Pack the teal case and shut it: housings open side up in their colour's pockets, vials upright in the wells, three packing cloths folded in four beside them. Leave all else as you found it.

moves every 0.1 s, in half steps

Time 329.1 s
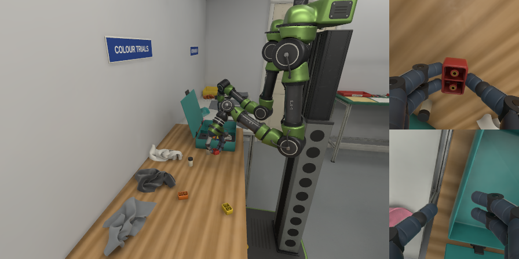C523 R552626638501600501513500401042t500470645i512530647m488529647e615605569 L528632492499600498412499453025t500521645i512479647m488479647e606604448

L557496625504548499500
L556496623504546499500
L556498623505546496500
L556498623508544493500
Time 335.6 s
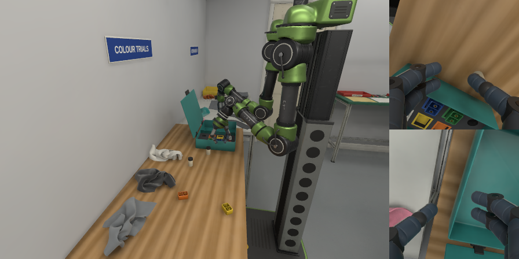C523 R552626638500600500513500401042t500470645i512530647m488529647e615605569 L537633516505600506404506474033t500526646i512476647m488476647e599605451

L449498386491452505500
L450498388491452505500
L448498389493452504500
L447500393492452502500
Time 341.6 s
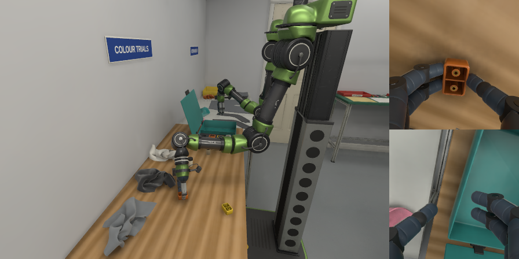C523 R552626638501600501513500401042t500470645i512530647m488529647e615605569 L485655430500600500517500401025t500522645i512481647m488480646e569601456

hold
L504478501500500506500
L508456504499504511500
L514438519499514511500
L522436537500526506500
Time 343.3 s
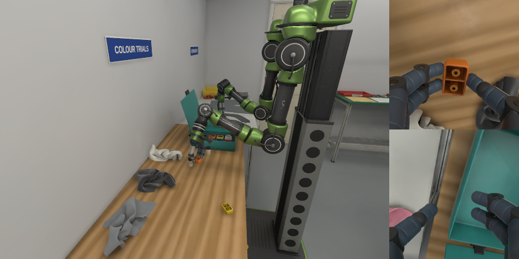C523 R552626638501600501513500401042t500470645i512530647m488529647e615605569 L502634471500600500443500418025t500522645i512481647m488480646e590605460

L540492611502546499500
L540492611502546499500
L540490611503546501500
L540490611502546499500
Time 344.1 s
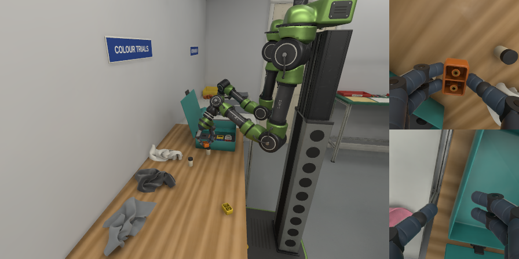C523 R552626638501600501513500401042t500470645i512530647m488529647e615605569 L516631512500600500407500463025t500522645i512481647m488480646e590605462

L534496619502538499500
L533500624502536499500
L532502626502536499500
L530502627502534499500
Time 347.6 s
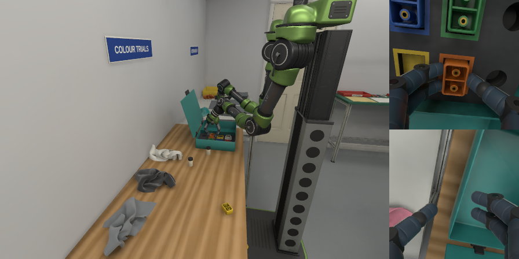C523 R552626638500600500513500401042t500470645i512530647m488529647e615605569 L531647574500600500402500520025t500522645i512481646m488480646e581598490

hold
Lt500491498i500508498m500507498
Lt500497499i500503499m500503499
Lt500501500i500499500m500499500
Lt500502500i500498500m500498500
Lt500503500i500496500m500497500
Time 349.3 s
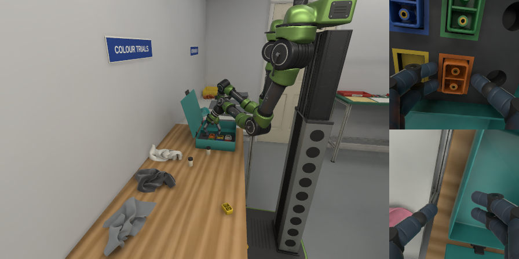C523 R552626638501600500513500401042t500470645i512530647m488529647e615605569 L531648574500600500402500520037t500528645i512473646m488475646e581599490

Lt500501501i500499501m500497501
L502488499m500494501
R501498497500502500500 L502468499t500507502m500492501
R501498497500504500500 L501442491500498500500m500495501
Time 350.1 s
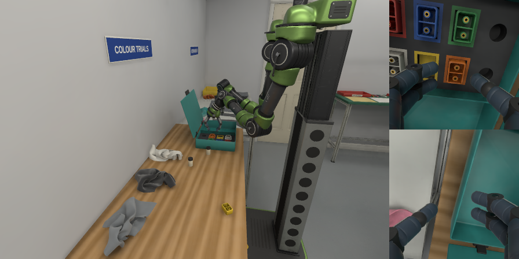C523 R552626638500600500509500400042t500470645i512530647m488529647e615605570 L532634567500600500401500516040t500529646i512472647m488471647e582600487

R503498495500508500500 L512490374500478500500
R503498497500508500500 L512496372499478498500
R502498499500508500500 L512498372497478499500
R502498499500506500500 L512498374497478499500
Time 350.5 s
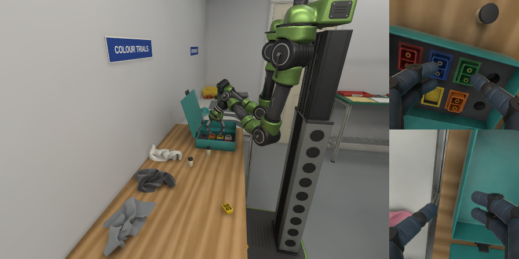C523 R552626638500600500505500400042t500470645i512530647m488529647e615605570 L534632546501600501400501503040t500529646i512472647m488472647e588604471

R501498497500506500500 L512498372498478501500
R501498497500506500500 L512498372500478500500
R501498497500508500500 L512500372498480501500
R501498497500508500500 L512504372498480501500
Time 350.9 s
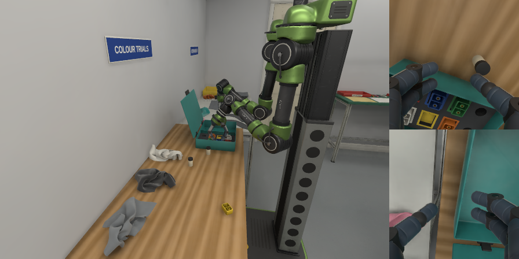C523 R552626638500600500501500400042t500470645i512530647m488529647e614605570 L535632524501600501400501490040t500529646i512472647m488472647e596605456

R501498497500508500500 L512508372498480501500
R501498497500508500500 L512512374498478501500
R501498497500508500500 L512514374500478500500
R501498497500506500500 L512516374498480501500
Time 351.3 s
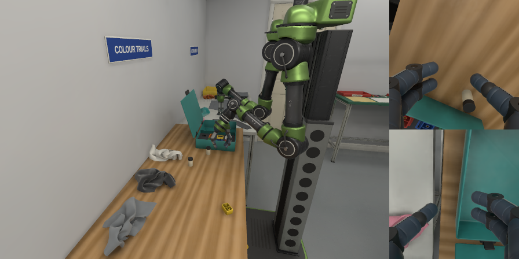C523 R552626638500600500496500400042t500470645i512530647m488529647e613605571 L537634502501600501402501478040t500529646i512472647m488472647e607603443

R502498499500506500500 L512516374498480501500
R502498499500508500500 L512514374498480501500
R502498499500508500500 L512514374500480500500
R502498499500508500500 L513514376500480500500
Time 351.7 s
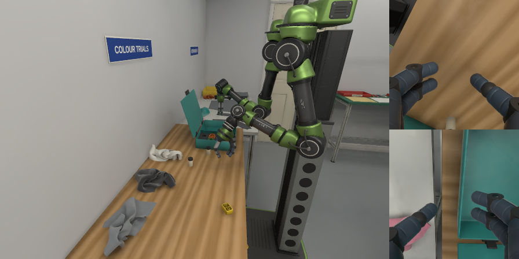C523 R552626638500600500492500400042t500470645i512530647m488529647e613605571 L539637481501600501406501466040t500529646i512472647m488472647e624598437

R502498499500508500500 L513514376498480501500
L512512387499480503500
R502500499500504500500 L510510407499484503500
R502500499500504500500 L507508435499490503500
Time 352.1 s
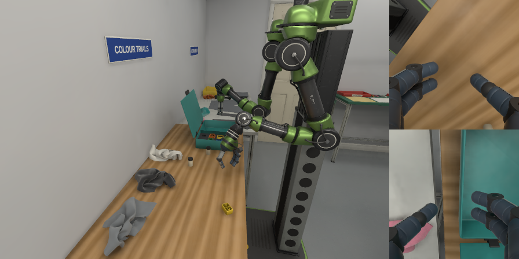C523 R553626638500600500488500401042t500470645i512530647m488529647e612605571 L541639461501600501410501456040t500529646i512472647m488472647e639593447

L504504465498494501500
hold
L501500496
hold
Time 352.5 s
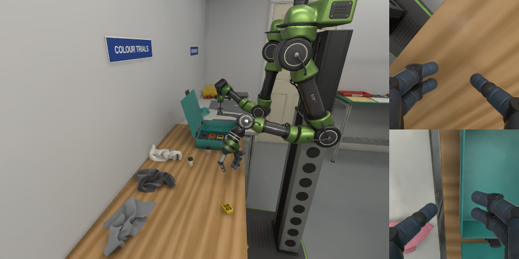C523 R552626638500600500487500401042t500470645i512530647m488529647e612605572 L541640457500600500411501454040t500529646i512472647m488472647e641592450

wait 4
L500500500
hold
hold
L502500499
hold
hold
B500501500
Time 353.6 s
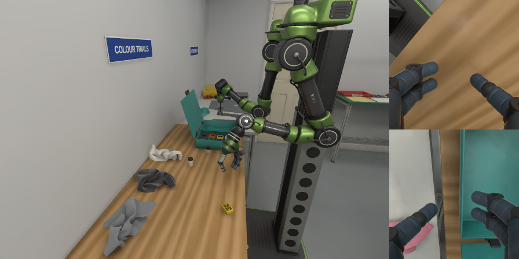C523 R553626638500600500487500401042t500470645i512530647m488529647e612605572 L541640457500600500411500454040t500529646i512472647m488472647e641593450

R501498502 B500502500
R501498504 B500503500
R502498508 B500504500
R504498511 B500505500
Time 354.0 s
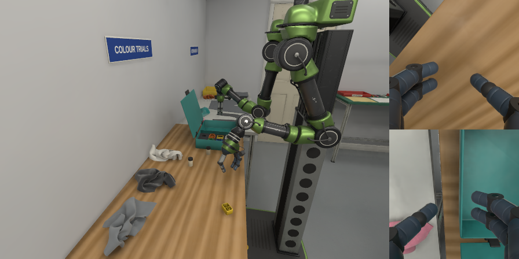C523 R552626637500600500487500401042t500470645i512530647m488529647e612605571 L540640456500600500411500454040t500529646i512472647m488472647e640592449

R504498513 B500507500
R505498517 B500508500
R506498519 B499510500
R507498523 B499511500
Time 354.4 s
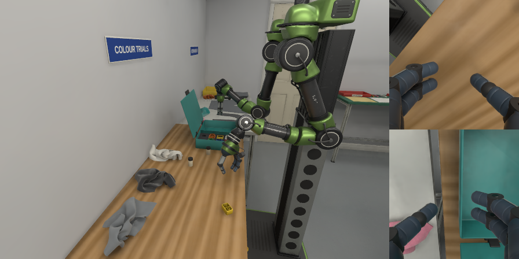C523 R552626637500600500487500401042t500470645i512530647m488529647e610604569 L540640452500600500411500454040t500529646i512472647m488472647e640592446

R508498525 B500512500
R507498527 B500512500
R506500532 B500513500
R507500534 B499514500
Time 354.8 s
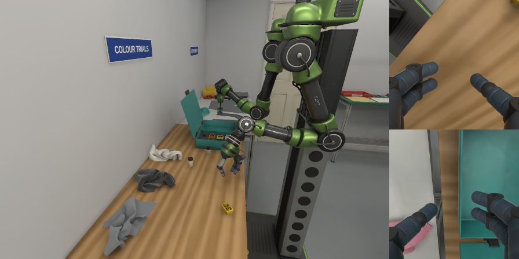C523 R552626637500600500487500401042t500470645i512530647m488529647e608604566 L539640447500600500411500454040t500529646i512472647m488472647e639592441

R509498535 B500515500
R509496535 B499516500
R510498537 B500517500
R510498539 B499517500
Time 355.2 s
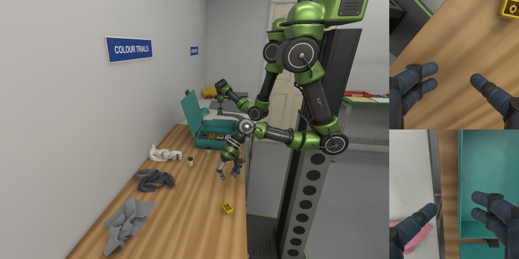C523 R552626637500600499487499401042t500470645i512530647m488529647e605604562 L537640441500600500411500454040t500529646i512472647m488472647e637592434

R510498539 B500517500
R511498541 B499517500
R511500541 B500518500
R509498541 B499518500
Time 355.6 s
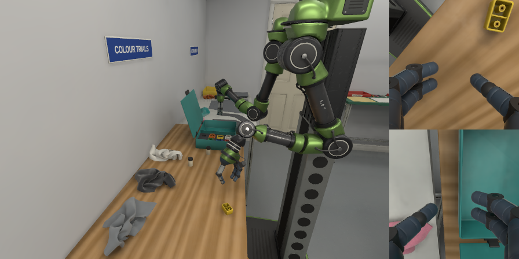C523 R552626637500600499487500401042t500470645i512530647m488529647e601603559 L536640434500600500411500454040t500529646i512472647m488472647e636592427

R508498539 B500517500
R510498539 B499517500
R510498539 B500517500
R510498539 B499516500
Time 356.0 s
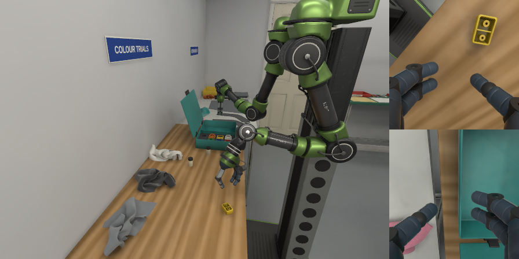C523 R552626637500600500487500401042t500470645i512530647m488529647e598602556 L535640427500600500411501454040t500529646i512472647m488472647e635592420

R509498535 B500515500
R507498536 B500515500
R508500533 B500514500
R506498532 B499513500
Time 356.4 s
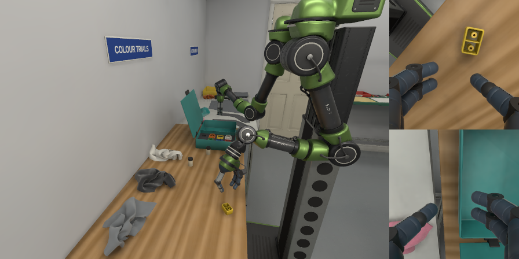C523 R552626637500600500487500401042t500470645i512530647m488529647e596601553 L533640421500600500411501454040t500529646i512472647m488472647e633592414

R509498529 B499512501
R509498527 B500511500
R507498523 B500510500
R505498522 B500509500
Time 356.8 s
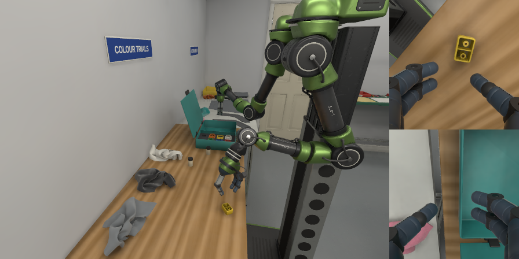C523 R552626637500600500487500401042t500470645i512530647m488529647e594599552 L532640416500600500411500454040t500529646i512472647m488472647e632592409

R505498517 B500508500
R506498513 B500506500
R505498509 B499505500
R502498508
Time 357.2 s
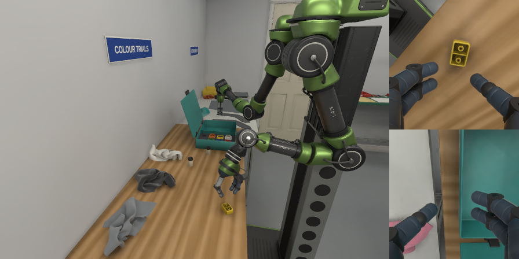C523 R552626637500600500487500401042t500470645i512530647m488529647e593599551 L532640413500600500411501454040t500529646i512472647m488472647e632592407

R504498505 B500502500
hold
hold
hold
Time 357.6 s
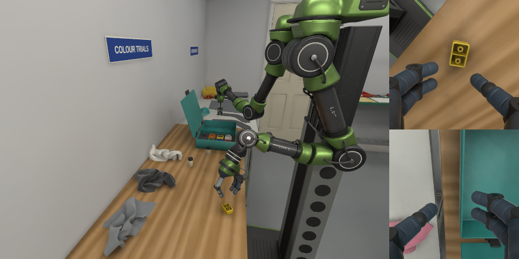C523 R552626638500600500487500401042t500470645i512530647m488529647e593599551 L532640413500600500411500454040t500529646i512472647m488472647e632593406

hold
hold
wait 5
L503506495500502500500
L501516491500504500500
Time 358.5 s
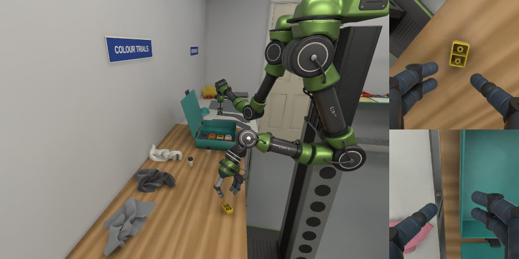C523 R552626638500600500487500401042t500470645i512530647m488529647e592599551 L532640413500600500411500454040t500529646i512472647m488472647e632592406

L501528485500508500500
L500536481500510500500
L500540481501512502500
L501542483501512502500
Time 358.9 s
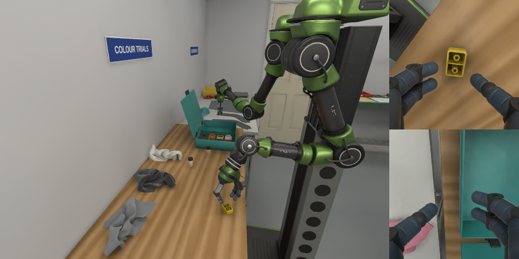C523 R552626638500600500487500401042t500470645i512530647m488529647e592599551 L532646410500600500409501459040t500529646i512472647m488472647e633592410

L502546487
L501546491
L501540496
L501530497
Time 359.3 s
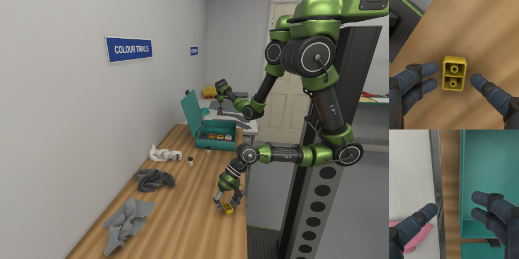C523 R552626638500600500487500401042t500470645i512530647m488529647e592599551 L532654409500600500408500462040t500529646i512472647m488472647e634592413

hold
L501508497
hold
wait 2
Lt500495500i500504500m500504500
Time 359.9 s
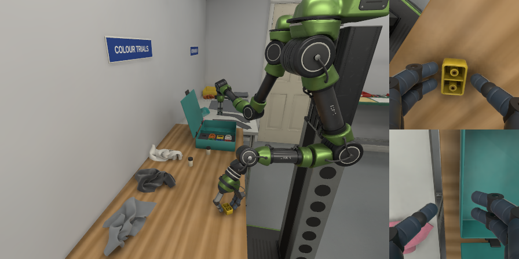C523 R552626638500600500487500401042t500470645i512530647m488529647e592599551 L532655409500600500408500462040t500529646i512472647m488472647e634592413

Li500505500m500505500
Lt500495500i500505500
Lt500495500i500505500m500505500
Lt500495500i500505500m500505500
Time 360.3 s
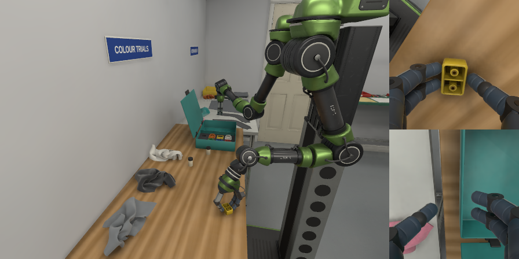C523 R552626638500600500487500401042t500470645i512530647m488529647e592599551 L532655409500600500408500462030t500524646i512477647m488476646e634592413

Lt500495500i500505500m500505500
Lt500499500i500501500m500501500
Lt500494498i500504499m500504499
Lt500489496i500508497m500507498
Lt500486494i500511496m500510496
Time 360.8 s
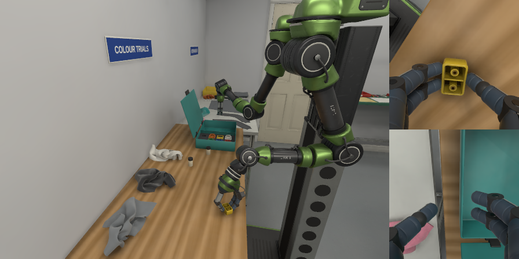C523 R552626638500600500487500401042t500470645i512530647m488529647e592599551 L532655409500600500408500462026t500521646i512478647m488478647e634592413

Lt500487495
Li500511497m500511497
hold
hold
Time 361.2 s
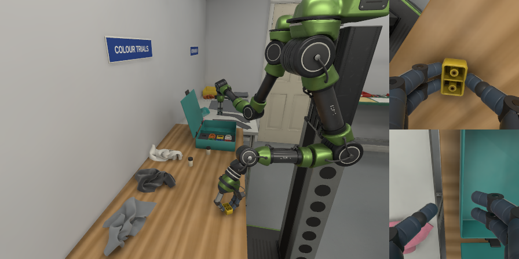C523 R552626638500600500487500401042t500470645i512530647m488529647e592599551 L532655409500600500408500462025t500520645i512479647m488478646e634592413

L502478499
L501454504
L503430522500504500500
L505422549500506500500
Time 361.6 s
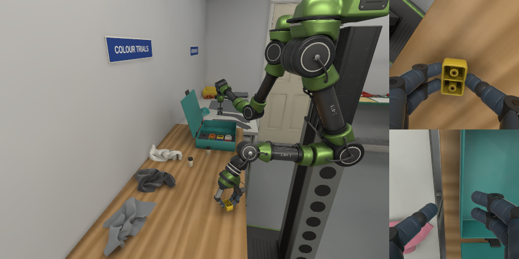C523 R552626638500600500487500401042t500470645i512530647m488529647e592599551 L532649410500600500407500462025t500520645i512479647m488478647e634591411

L509434581500510500500
L511450606500514500500
L510466618500516500500
L510470625500516500500
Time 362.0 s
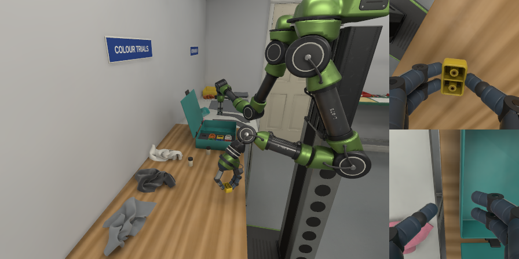C523 R553626638500600500487500401042t500470645i512530647m488529647e592599551 L533639426499600499405499469025t500520645i512479647m488478647e627593393

L511474627502516499500
L512474629501516497500
L512474629501516497500
L513474628501516497500
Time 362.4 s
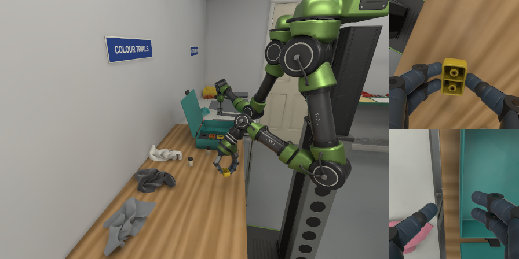C523 R552626637500600500487500401042t500470645i512530647m488529647e592599551 L535635448499600499402499478025t500520645i512479647m488478647e607599389

L513480628502516499500
L514486630504516499500t500488496i500512496m500511496
L512492629504514501500
L512496629504514501500
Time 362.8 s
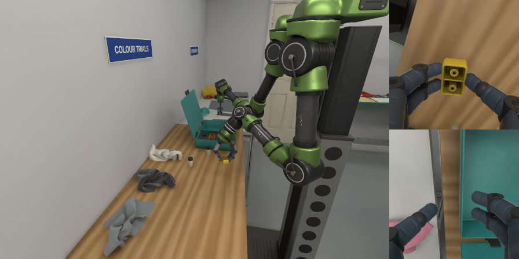C523 R552626638500600500487500401042t500470645i512530647m488529647e593599551 L537632468499600500401499486025t500520645i512479647m488479647e593604400

L513500628504514501500
L513500628504516501500
L513500628504516501500
L513500628504516501500
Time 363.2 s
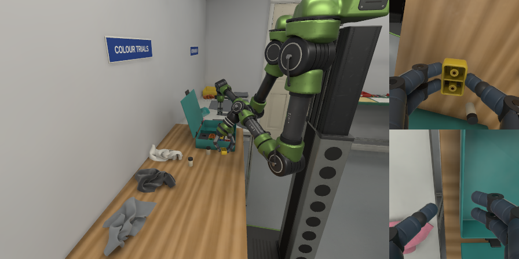C523 R552626638500600500487500401042t500470645i512530647m488529647e593599551 L539632493499600502400499496025t500521645i512479647m488479646e585605416

L513500628504514501500
L511498627504514501500
L511498627504514501500
L513498626505516503500
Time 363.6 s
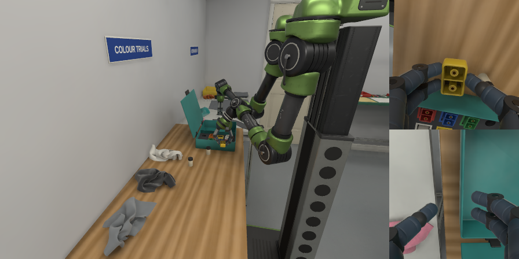C523 R552626638500600500487500401042t500470645i512530647m488529647e593599551 L541633516498600504400498504025t500521645i512479647m488479646e581603433

L513500628505516503500
L513500628505514503500
L512500629504512501500
L511502627502512499500
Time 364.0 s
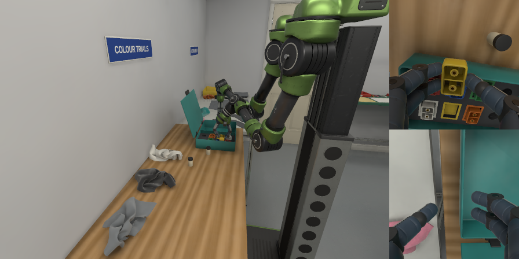C523 R552626638500600500487500401042t500470645i512530647m488529647e593599551 L543633538498600505401497513025t500521645i512479647m488479646e578598450

L511504627500510500500
L511506627500510500500
L510510625500510500500
L510518617497510499500
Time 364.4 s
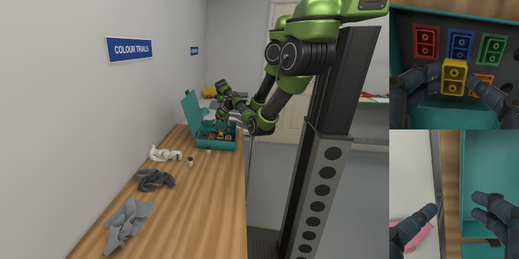C523 R552626638500600500487500401042t500470645i512530647m488529647e593599551 L544634560498600504402497519025t500521645i512479647m488479646e577587469

L507528582496506499500
L505524541497504499500
hold
L501502496502500499500
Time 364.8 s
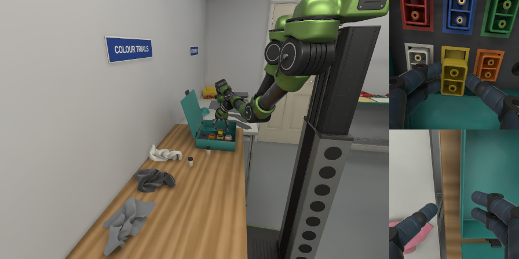C523 R552626638500600500487500401042t500470645i512530647m488529647e593599551 L545639571499600502403499522025t500521645i512479647m488479646e576578480

hold
hold
hold
hold
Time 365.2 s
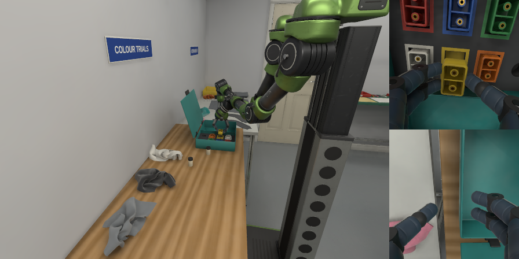C523 R552626637500600500487500401042t500470645i512530647m488529647e593599551 L545639571499600502402499522025t500521645i512479647m488479646e576578480

R521498500500504500500 L501500497t500489497
R542498499500508500500 L501502497
R571498500500512500500 L501504497497500499500
R593498502500516500500 L501506497
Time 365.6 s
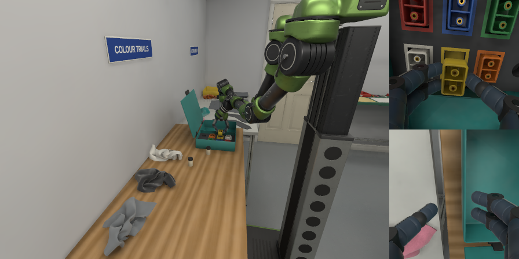C523 R558626638500600500483500401042t500470645i512530647m488529647e595600550 L545639571499600502402499522025t500521645i512479646m488479646e576578480

R608498503500518500500 L500506500
R609498505500518500500 L501508497498500501500
R594498504500516500500 L499506498498500501500
R572498502502512499500 L501504497
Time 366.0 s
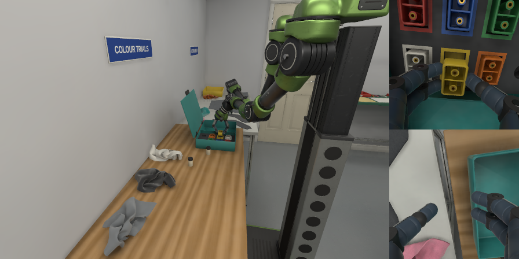C523 R576626639500600499473499404042t500470645i512530647m488529647e600601547 L545641571500600500402500522025t500521645i512479646m488479646e575576481

R544498499502508499500
hold
hold
hold
hold
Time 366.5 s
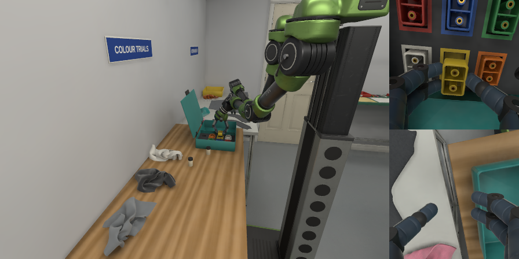C523 R581626639500600500470500405042t500470645i512530647m488529647e602602546 L545641571500600500402500522025t500521645i512479646m488479646e575576482

hold
R501496497
hold
L503496495
R501496497
hold
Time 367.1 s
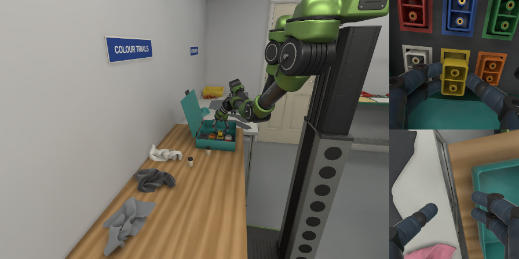C523 R581626639500600500470500405042t500470645i512530647m488529647e602602546 L545641571500600500402500522025t500521645i512479646m488479646e575576481

L501498497
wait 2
L501502497
L501506497
L501510497499500498500
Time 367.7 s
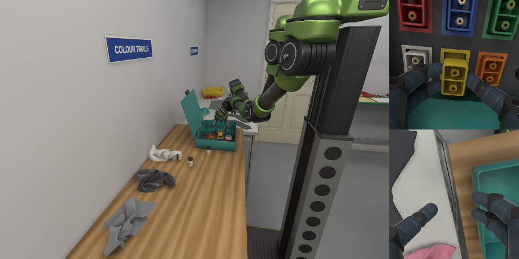C523 R581626639500600500470500405042t500470645i512530647m488529647e602602546 L545641571500600500402500522025t500521645i512479646m488479646e575576482

L501514497
L501516497
L501518497
L501518497
